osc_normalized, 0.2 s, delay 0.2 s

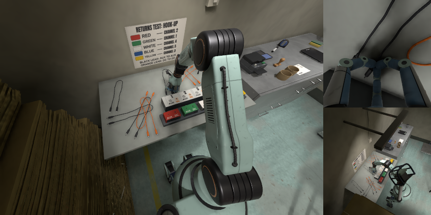R 546 -62 862, 2 16 -99, -11 -98 -16, 0, tips 0 -11 132, 5 2 131, -6 3 130. Base. Camera 39 189 1503, 51 -17 -85, -31 -95 0

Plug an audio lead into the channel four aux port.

[0.001, -0.002, 0.095, 0.000, 0.000, 0.000, 1.00, 0.000, -0.029, 0.031, 0.037, 0.020, 0.044, -0.035, 0.021, 0.045, 0.000, 0.000, 0.000]
